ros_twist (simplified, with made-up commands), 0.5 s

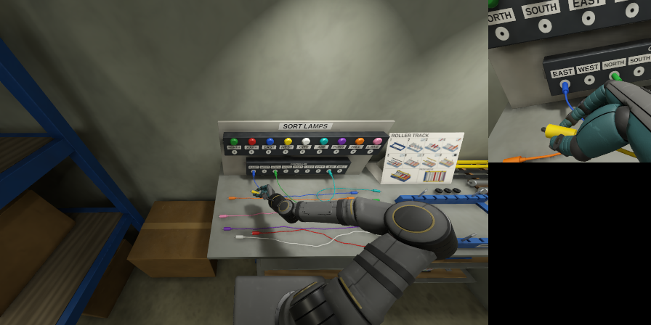R 497 103 135, 33 74 -59, 91 -41 -1, 3, tips 13 28 105, 13 50 106, 6 38 53. Base. Head 0 42. Camera 24 158 742, 75 0 -66, 0 -100 0

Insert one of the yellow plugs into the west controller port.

twist: {linear: {x: 0.093, y: -0.039, z: 0.039}, angular: {x: -0.01, y: 0.00, z: -0.71}}
gripper: {position: 0.000}
thumb: {thumb_x: 0.001, thumb_y: 0.010, thumb_z: -0.004}
index: {index_x: 0.002, index_y: -0.010, index_z: -0.005}
middle: {middle_x: 0.000, middle_y: 0.000, middle_z: 0.000}
cmd_vel: {linear: {x: 0.000, y: 0.000}, angular: {z: 0.000}}
head: {pan: 0.00, tilt: 0.00}
